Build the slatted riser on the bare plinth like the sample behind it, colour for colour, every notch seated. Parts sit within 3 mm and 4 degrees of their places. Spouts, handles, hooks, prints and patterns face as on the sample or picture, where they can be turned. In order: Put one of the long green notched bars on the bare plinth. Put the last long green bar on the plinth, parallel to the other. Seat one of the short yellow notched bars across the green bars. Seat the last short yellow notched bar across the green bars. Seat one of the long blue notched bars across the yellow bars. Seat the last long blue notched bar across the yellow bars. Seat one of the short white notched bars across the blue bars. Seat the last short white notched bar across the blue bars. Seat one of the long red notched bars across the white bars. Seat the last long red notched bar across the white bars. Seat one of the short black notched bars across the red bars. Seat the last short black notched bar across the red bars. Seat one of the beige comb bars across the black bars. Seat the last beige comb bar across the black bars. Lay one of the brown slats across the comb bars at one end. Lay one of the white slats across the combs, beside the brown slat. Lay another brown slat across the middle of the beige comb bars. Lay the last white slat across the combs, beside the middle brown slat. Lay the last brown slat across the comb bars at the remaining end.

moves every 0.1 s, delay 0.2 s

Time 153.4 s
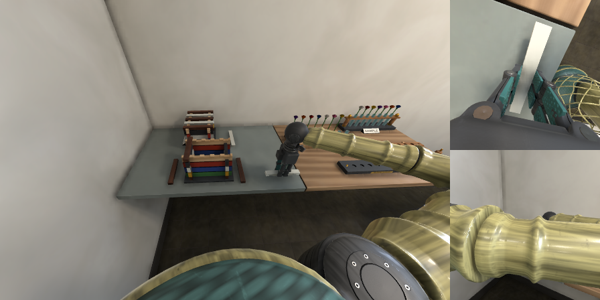C541 R571638373500600501509501400023e670579306 E474541

R465468504499482500500
R461470505500481500500
R459473505500481500500
R458476505500482500500
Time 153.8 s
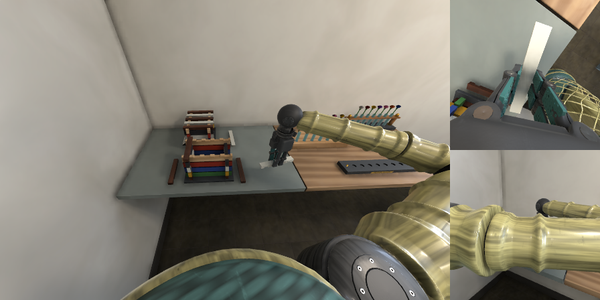C541 R558622375500600500534500406023e663576321 E474541

R456478505500481500500
R455481505500481500500e468492542
R455482506500482500500
R454484506500482500500
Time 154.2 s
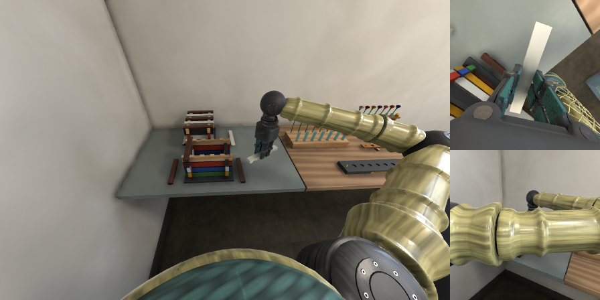C541 R540612378501600500559500419023e650572340 E474541

R454485505500482500500
R454486505500481500500
R454488506500482501500
R453489506500482501500e458493531
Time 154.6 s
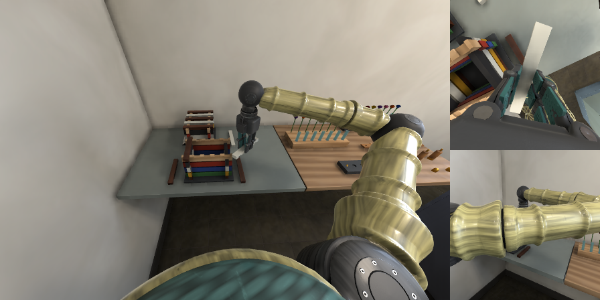C541 R520605380501600500579499438023e634566356 E474541

R453491505500482500500
R452493505500481500500
R452496506500481501500
R452498506501481501500
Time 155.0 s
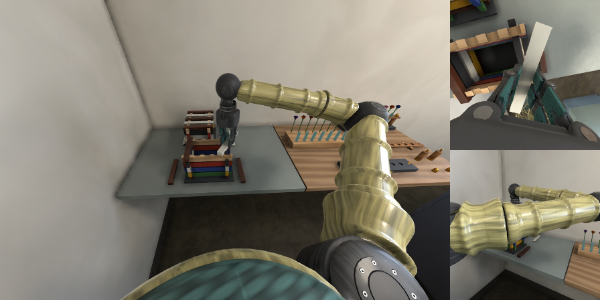C541 R500601383501600499593499462023e615563369 E474541

R452503506501482500500e456500521
R454508505500483500500e457505519
R463514504500485500500
R476517503501488501500
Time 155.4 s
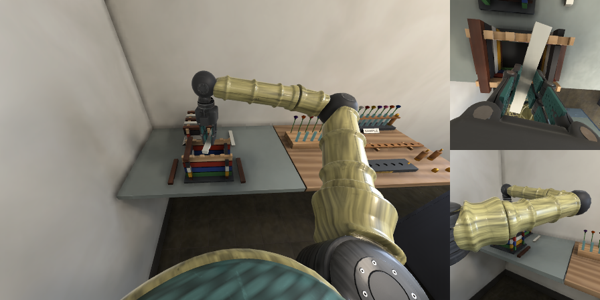C541 R479602386501600500599499489023e596563378 E474541

R488515501501493501500
R495511501
R499506501
hold
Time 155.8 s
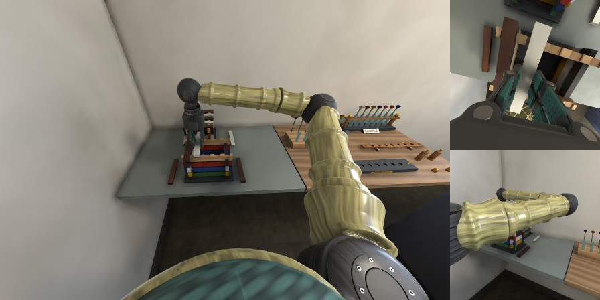C541 R470608387500600500600500504023e589565381 E474541

hold
R500500499
hold
hold
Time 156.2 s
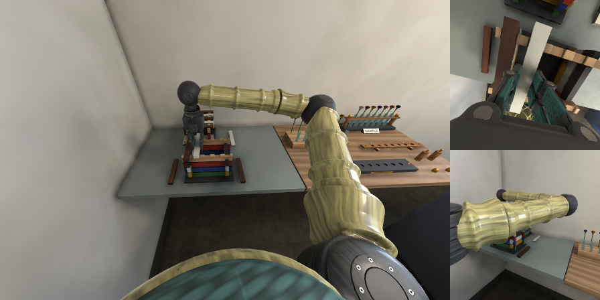C541 R470609387500600500600500504023e590565381 E474541

R500500499
hold
R500500500
R500500500
hold
R499501499
R498503499500499500500
R498506499
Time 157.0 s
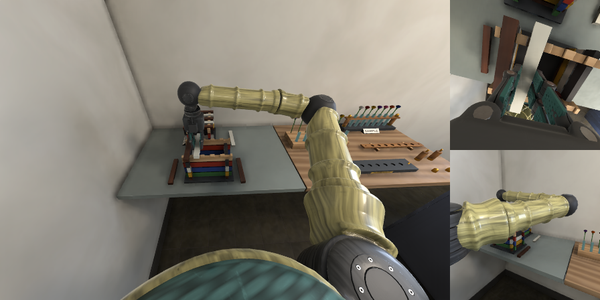C541 R470610387500600500600500504023e590565381 E474541

R499508499
R500508499
R500508500
R500506500
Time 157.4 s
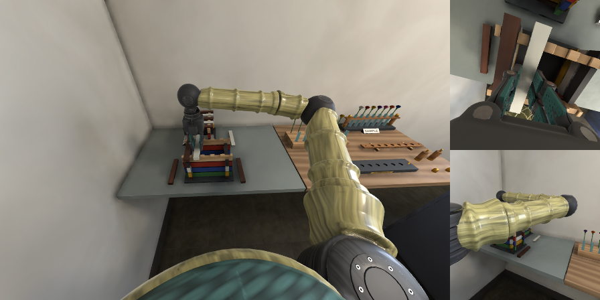C541 R470613387500600500600500505023e590566381 E474541

hold
hold
R500502500500500500510
hold
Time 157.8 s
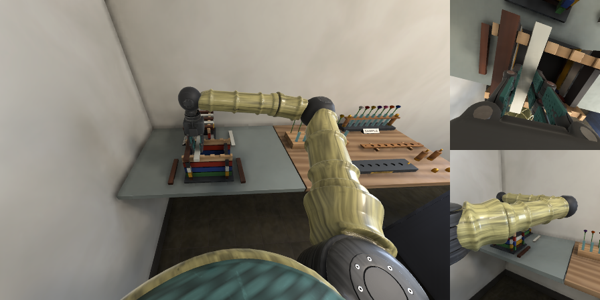C541 R470614387500600500600500505023e590567381 E474541

hold
hold
R500495499
R502486499
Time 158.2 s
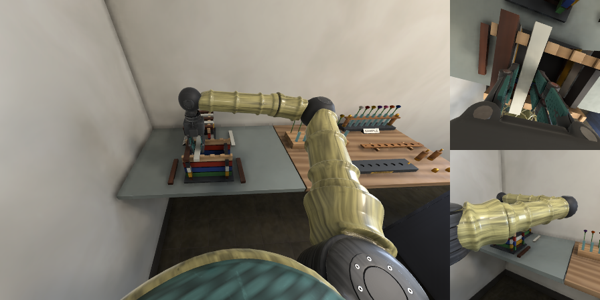C541 R470615387500600500600500505034e590567381 E474541

R512480499500500500507
R528481498e527496490
R542486497500499500500e539501485
R550492498500499501500e546504480
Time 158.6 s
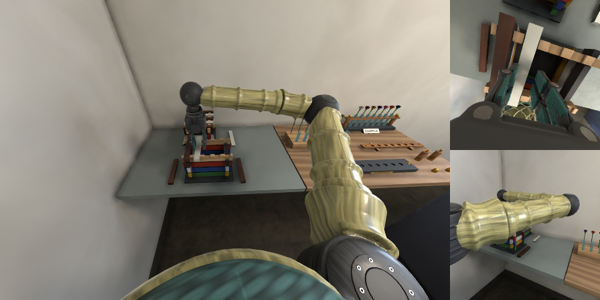C541 R476608386500600500600500505041e596565379 E474541

R551496498500499501500e551504476
R551500498e550507474
R551503498500499501500
R551506498
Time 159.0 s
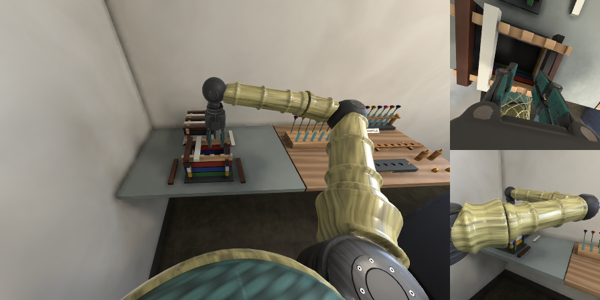C541 R497606386498600501600502506041e617567369 E474541

R549510497499499500500
R545517497499499500500
R534525498
R519531499
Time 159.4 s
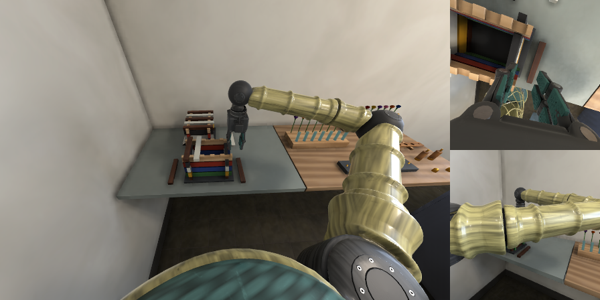C541 R519610384496600500600504507041e636570354 E474541

R507539500
R500546500e504515498
R499545500
R500537500
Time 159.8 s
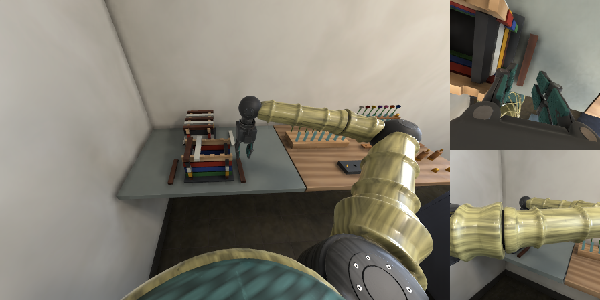C541 R524627384497600500600503508041e641575350 E474541

R500526499
R499516499
R499508500
hold
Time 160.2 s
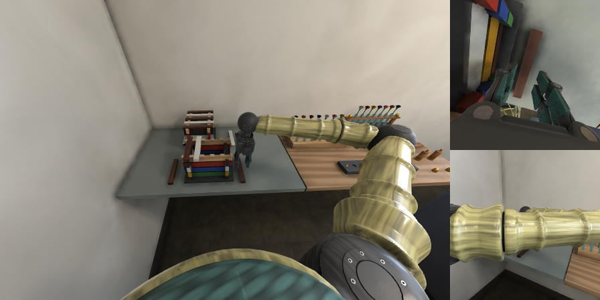C541 R524640384497600500600503507041e641578350 E474541

hold
R500499499
hold
hold
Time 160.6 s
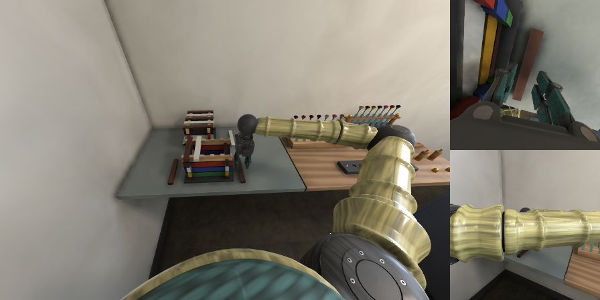C541 R524640384497600500600503507041e641578350 E474541

hold
R499499500
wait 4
Re501494499
Re501489499
Re499487499
Re500486500
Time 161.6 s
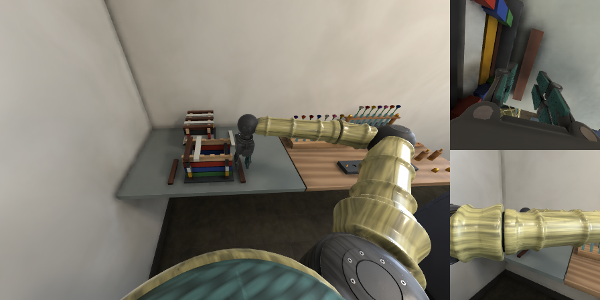C541 R524640384496600500600504507041e641577350 E474541

Re500488500
R499500500500499500500e500487500
Re498487501
Re500489500
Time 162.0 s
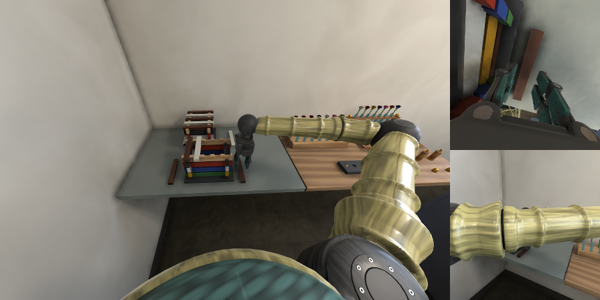C541 R524641384497600500600503507041e641572350 E474541

Re499487500
Re499487500
Re499488500
Re499488500
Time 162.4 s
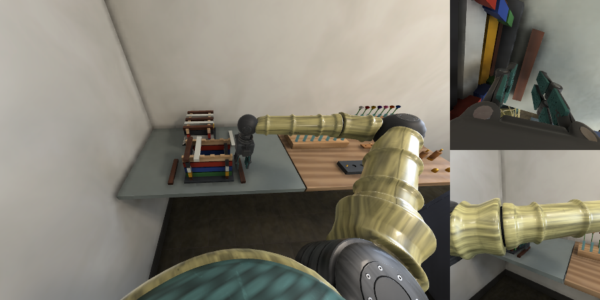C541 R524640384496600500600504508041e640566350 E474541

R499500499e499487500
Re498485500
Re497484500
Re497485500
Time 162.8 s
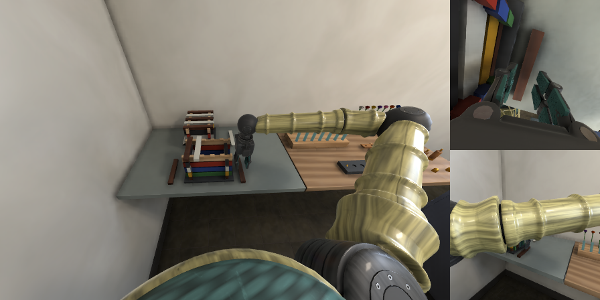C541 R524641384496600500600504508041e639560350 E474541

Re497484500
Re496483500
Re496483500
R499499499e495482500
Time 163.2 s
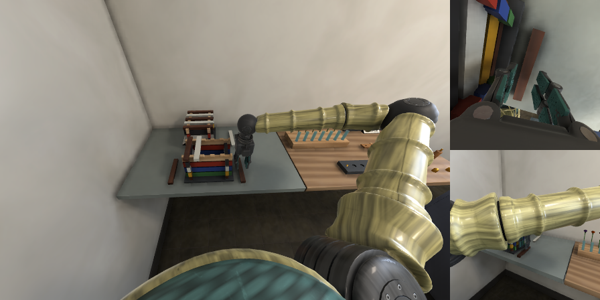C541 R524640384496600500600504508041e638553350 E474541

Re494481500
Re494479499
Re494479499
Re493483500
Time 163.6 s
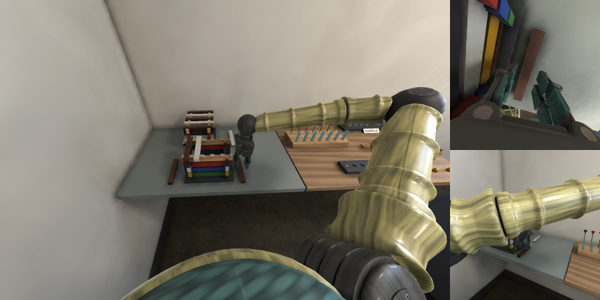C541 R524640384496600500600504508041e635545350 E474541

hold
hold
hold
hold
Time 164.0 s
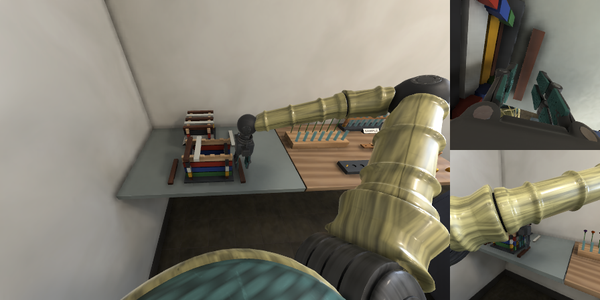C541 R524640384497600500600503508041e634541350 E474541

hold
R500508500
R500516500
R500520500
R500518499500499501500
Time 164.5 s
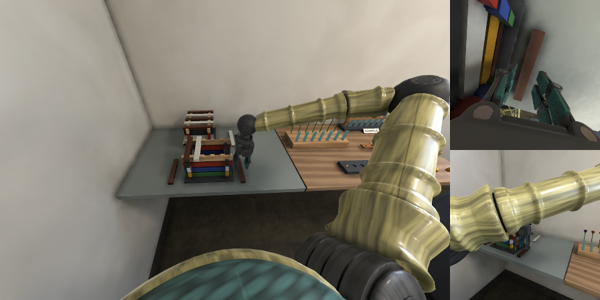C541 R524643385497600500600503508041e633542351 E474541

R500515499
R500511499500500500475
R499506500
hold
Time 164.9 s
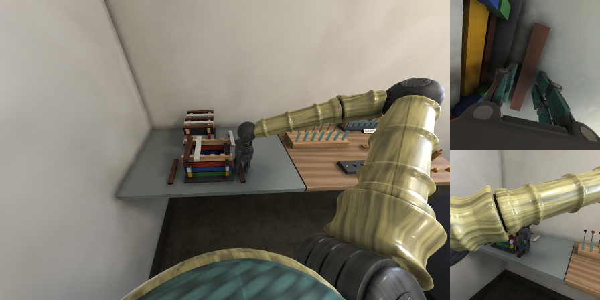C541 R524650384496600500600504509041e631544353 E474541

hold
R500500499
hold
hold
hold
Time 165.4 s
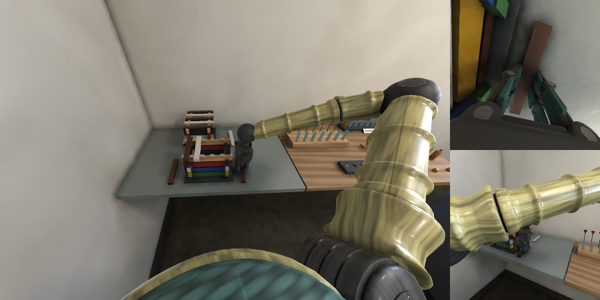C541 R524651384496600500600504508024e631544353 E474541

hold
R499487500
R500472500
R500458499
R500450499
R499446500
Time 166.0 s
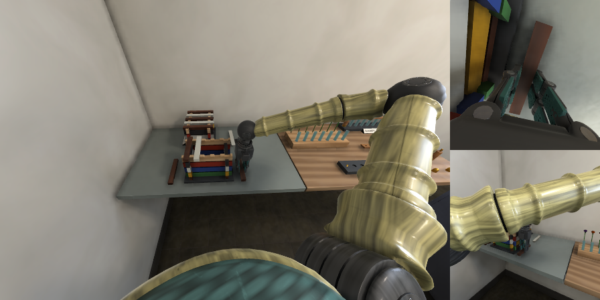C541 R524643384496600500600504508024e634541349 E474541

R498446500
R494446501
R487449501
R472457501500501499500
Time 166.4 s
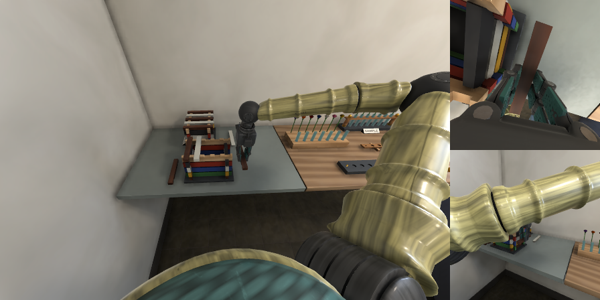C541 R524620384496600500600504508024e637535344 E474541

R460469502
R450480503500501500500
R447489503500501500500
R447498503500501500500
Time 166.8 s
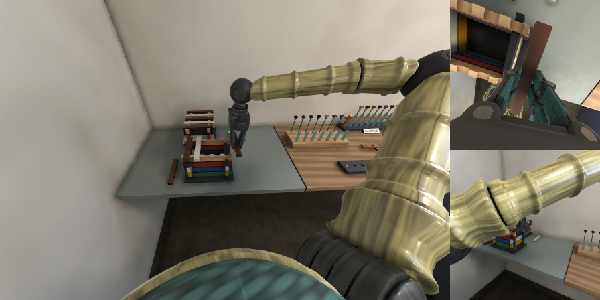C541 R511604385497600500600503507024e622521350 E474541

R448505502
R456511502500501501500
R468514502
R482513501500501501500
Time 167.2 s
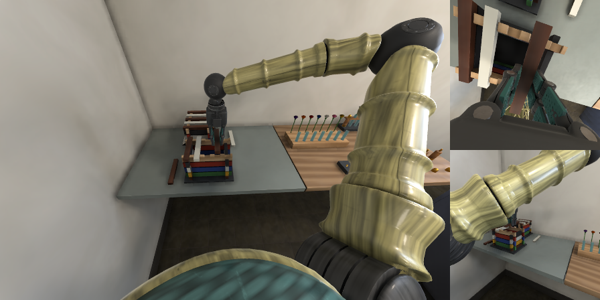C541 R488604387498600500600502506024e600512359 E474541

R492511501
R498506500
hold
hold
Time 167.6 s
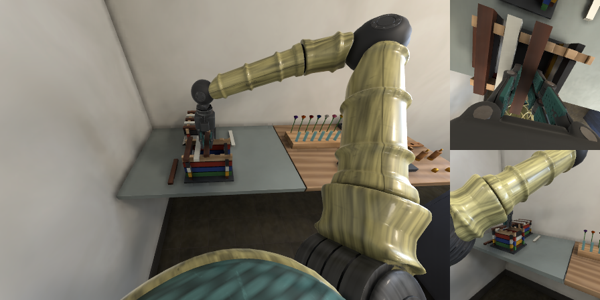C541 R481609387497600499600503505024e594512361 E474541

hold
R500503501
R501507501
R501509501
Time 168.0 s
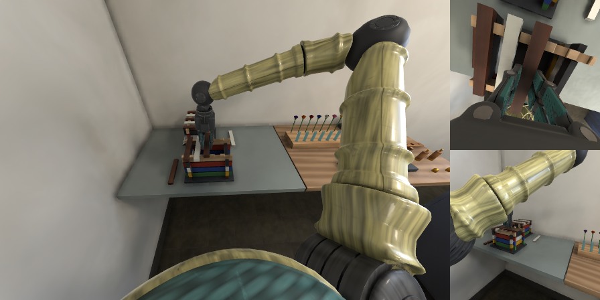C541 R481609387497600500600503505024e594513362 E474541

R500509500
R500508500
R500507500
R500505500
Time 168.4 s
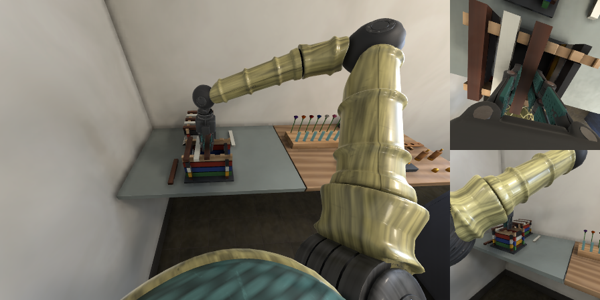C541 R482613388497600500600503505024e594514363 E474541

hold
hold
R499501499500501500510
R499501499500501500509
R500501500500500500500
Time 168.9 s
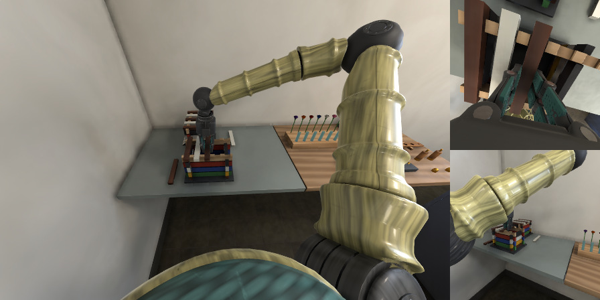C541 R482615388497600500600503505024e593514363 E474541

hold
R501493502
R503482506
R508475516500500500513
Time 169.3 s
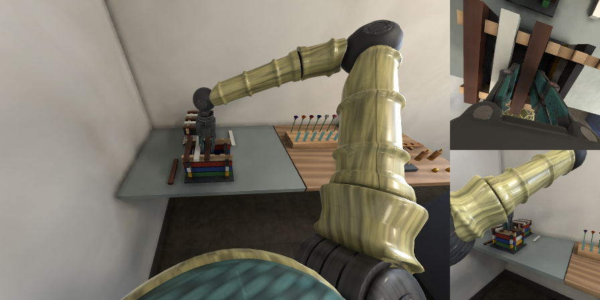C541 R482615388497600500600503504033e594514363 E474541

R515476531
R520483542500499499500
R522493547
R522500548500499499500
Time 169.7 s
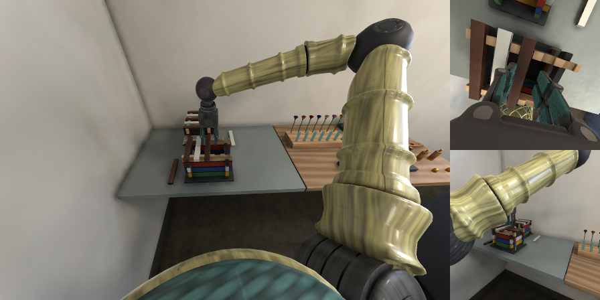C541 R487605398497600500600503504046e599515361 E474541

R523505549
R523510548501499499500
R522515547
R521518545
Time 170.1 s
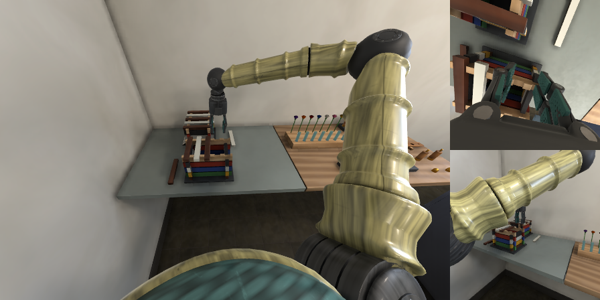C541 R497605418498600499600502506046e601521363 E474541

R521521544501499499500
R520525542
R519530540
R517535536501499499500
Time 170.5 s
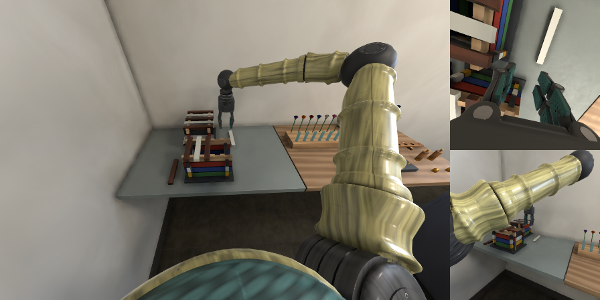C541 R506613438499600499600501507046e599528367 E474541

R515540532
R510541524
R506537515
R503528507
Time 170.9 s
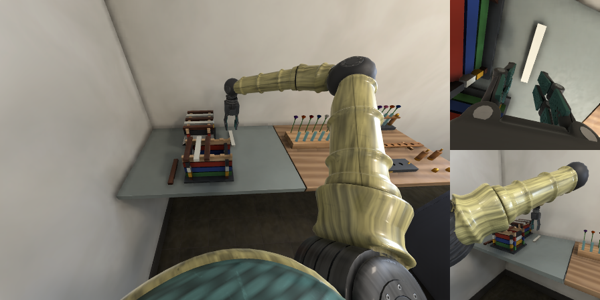C541 R514629453500600499600501508046e595537372 E474541

R500518502
R499509500
R499504499
hold
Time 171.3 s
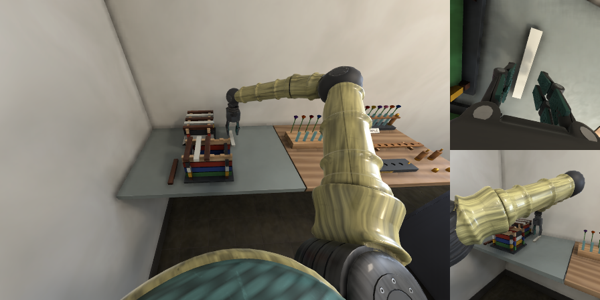C541 R515640456500600499600500508046e594541374 E474541

hold
hold
R499507500500499500500
R498514500
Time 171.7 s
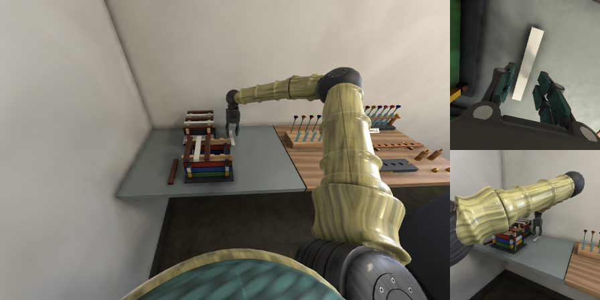C541 R515640456500600500600500508046e594542374 E474541

R498519500
R499519500
R500515499
R500510499501500500470
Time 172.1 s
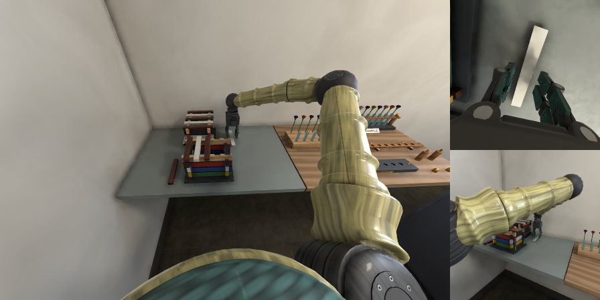C541 R515648456500600500600500509046e593545376 E474541

R499505499
R499502499
hold
hold
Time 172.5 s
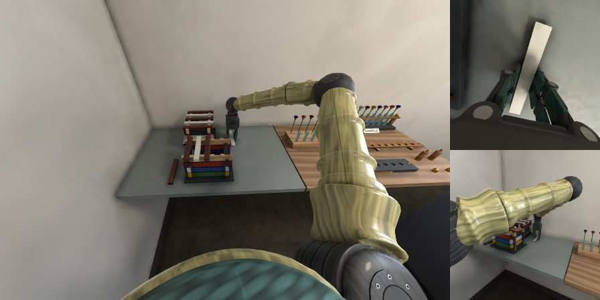C541 R515651456500600500600500509024e592546376 E474541

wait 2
R500486499e499491498
R500470499
R498454496
R497448491500501499500
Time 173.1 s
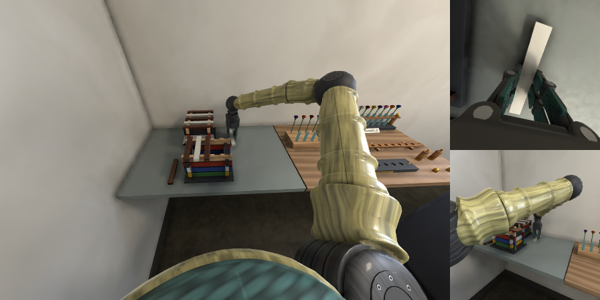C541 R515645455499600501600501509024e593542375 E474541

R494447484
R492450476
R490454468499501500500
R488459462
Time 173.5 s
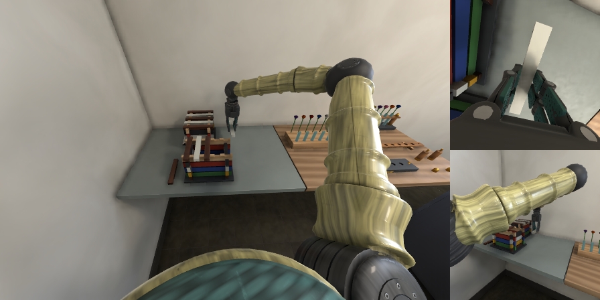C541 R512623449500600501600500508024e598532370 E474541

R486466457499501500500
R485471453
R484477450499501500500
R484482448
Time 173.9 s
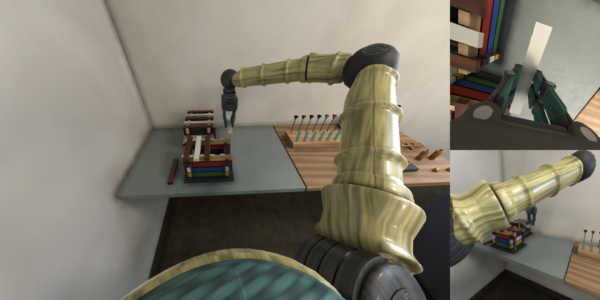C541 R507608432500600501600500507024e603524363 E474541

R483488448499501500500
R483492447e502485491
R483498445499501500500
R483503447
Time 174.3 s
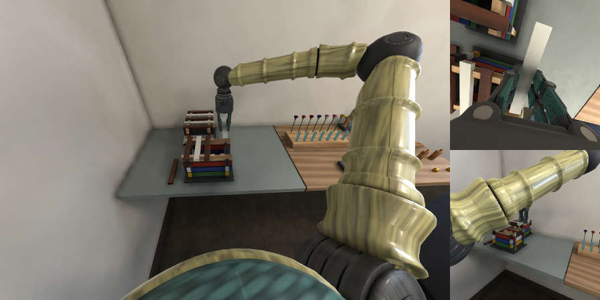C541 R500602409500600501600500505024e606518358 E474541

R485510455499501500500
R489514466
R494514480
R497511491
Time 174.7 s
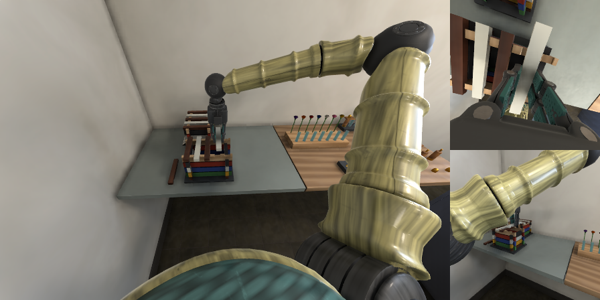C541 R494606391500600500600500504024e605515358 E474541

R498506497
hold
hold
hold
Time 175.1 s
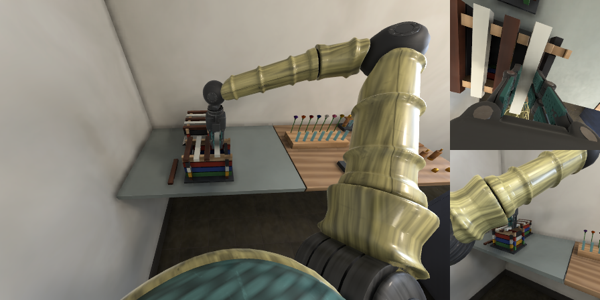C541 R493609388500600500600500504024e604515358 E474541

R500503500
R499507500
R499509499
R499509499
R500508500
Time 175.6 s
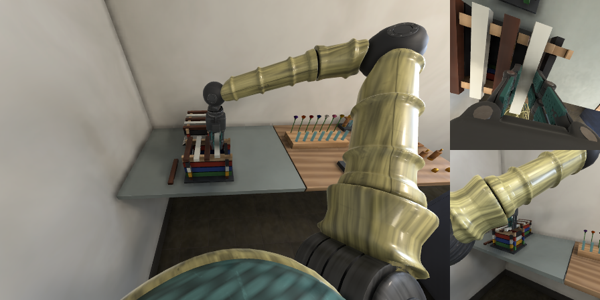C541 R493611388500600500600500504024e603516359 E474541

R500507500
R499505500
hold
hold
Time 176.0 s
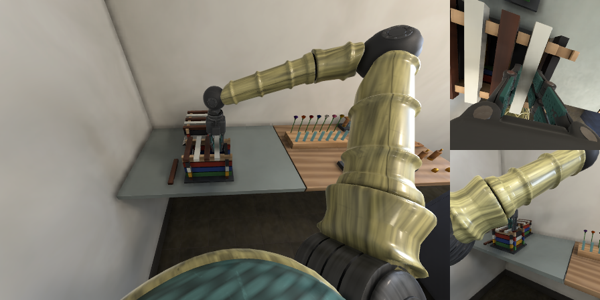C541 R493614388500600500600500504024e603517360 E474541

R500502499500500500510
R500502499500500500509
hold
hold
